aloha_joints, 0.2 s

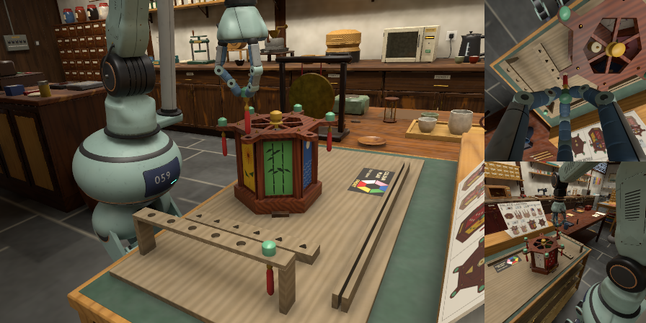R joints 12 8 99 2 65 -43, 431 -89 1105, 0 0 -100, 86 51 0, 15, tips 0 -15 145, 14 7 145, -14 7 145. Torso joints 272. Base. Camera 802 -658 1212, -53 77 -36, 84 54 -6
[0.210, 0.134, 1.735, 0.033, 1.135, -0.753, 0.11, 0.000, -0.015, 0.145, 0.014, 0.007, 0.145, -0.014, 0.007, 0.145, 0.272, 0.000, 0.000, 0.000]

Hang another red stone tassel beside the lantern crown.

[0.208, 0.131, 1.753, 0.034, 1.113, -0.753, 0.00, 0.000, -0.005, 0.140, -0.001, -0.002, 0.136, 0.002, -0.001, 0.136, 0.272, 0.000, 0.000, 0.000]
